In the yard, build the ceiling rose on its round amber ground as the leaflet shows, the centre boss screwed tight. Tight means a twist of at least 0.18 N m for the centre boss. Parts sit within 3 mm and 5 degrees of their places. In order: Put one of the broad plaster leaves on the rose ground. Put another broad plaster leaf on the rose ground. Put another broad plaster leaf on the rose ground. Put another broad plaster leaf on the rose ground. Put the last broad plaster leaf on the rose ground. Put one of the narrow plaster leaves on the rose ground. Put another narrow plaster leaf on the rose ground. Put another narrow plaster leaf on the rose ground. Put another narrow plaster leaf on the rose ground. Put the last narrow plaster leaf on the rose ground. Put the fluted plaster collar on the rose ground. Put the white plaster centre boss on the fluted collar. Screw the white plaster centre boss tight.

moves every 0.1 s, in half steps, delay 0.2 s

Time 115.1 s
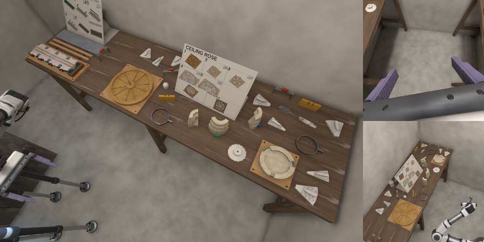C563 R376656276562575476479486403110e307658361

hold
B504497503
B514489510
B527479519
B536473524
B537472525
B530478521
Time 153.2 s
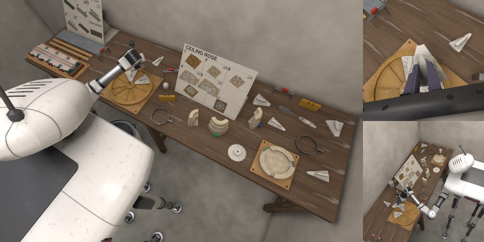C563 R417706449469576557588500547015e364681363

R497558398497470500500e482430483
R498568409497474500500e492434491
R497568436498482499500e501450498
R496562463498490499500e500484500
R498536486e503508502
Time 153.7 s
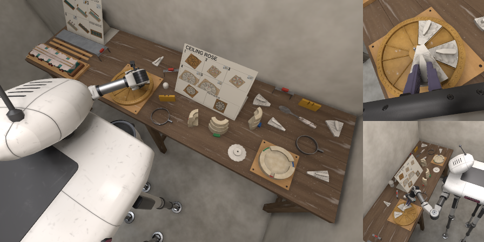C563 R416719427457576549575500566015e361665359

Re503506502
hold
hold
R502506501
R503512502
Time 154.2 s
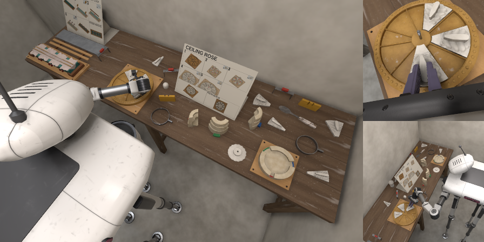C563 R416725424456576548573500568015e361666359

R503514502
R502512501
R500510500
R500510500
R500510500
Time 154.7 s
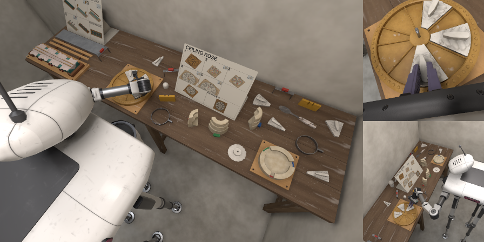C563 R417728424456576548574500568015e361668360

R500508500
R500504500
R500502500
hold
hold
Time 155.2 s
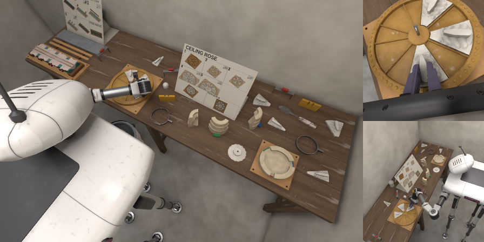C563 R416730424456576548574500568015e361668360

R500500500500500500517
hold
hold
hold
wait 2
R500484500
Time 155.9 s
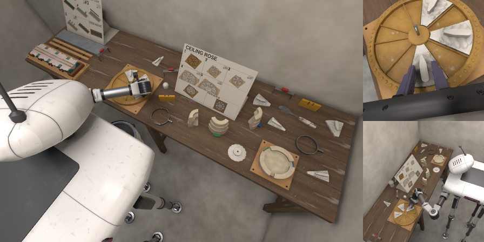C563 R416730424456576548574500568032e361668360

R500456500
R511430499498502499500
R531420497497508498500
R555424495495512496506e523440523
R576436494494512495500e543416539
